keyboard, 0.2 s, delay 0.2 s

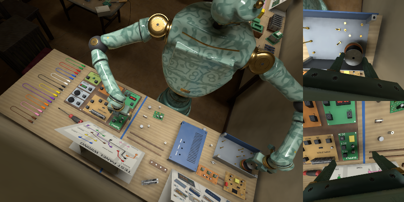R -97 904 350, 1 100 0, 94 -1 -33, 110. L 688 944 84, 0 100 0, 78 0 -62, 53. Base. Camera 1034, 9 89 44, 100 -10 0

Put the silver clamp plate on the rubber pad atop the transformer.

L> f1 x3
